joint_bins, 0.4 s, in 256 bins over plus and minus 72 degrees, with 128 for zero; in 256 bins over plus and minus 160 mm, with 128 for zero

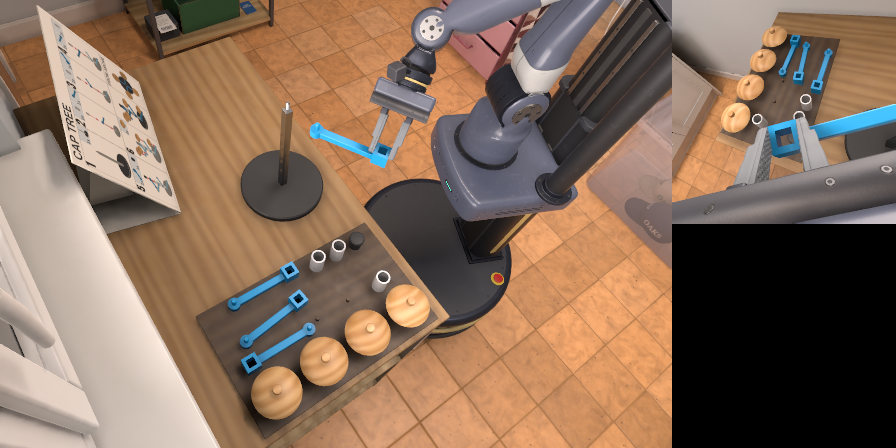R joints 0 2 117 53 47 92, 407 128 290, 39 58 -71, 82 -57 -1, 29. Torso joints 457. Base. Camera 707 644 1005, -21 -45 -87, -97 20 13

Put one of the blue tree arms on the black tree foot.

132 130 114 107 113 175 43 128 128 128 128
